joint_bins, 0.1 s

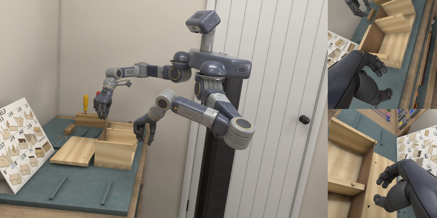R joints 52 84 -90 98 93 -55 -16, 489 -120 206, -1 0 -100, 51 86 -1, 20, tips 15 29 124, 24 64 126, 6 65 125, -10 40 66, -22 39 59. L joints 90 71 -88 125 92 -69 -28, 339 213 203, 0 0 -100, -49 87 1, 34, tips 15 -22 125, 24 -71 125, 6 -71 126, -10 -40 66, -22 -39 60. Torso joints 682. Base. Camera 623 1455 678, -26 -93 -25, -96 24 10

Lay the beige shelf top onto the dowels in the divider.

129 128 128 128 128 128 127 55 128 128 128 128 128 128 128 128 128 128 128 128 128 128 128 128 128 128 129 128 128 129 91 128 128 128 128 128 128 128 128 128 128 128 128 128 128 128 128 133 137 123
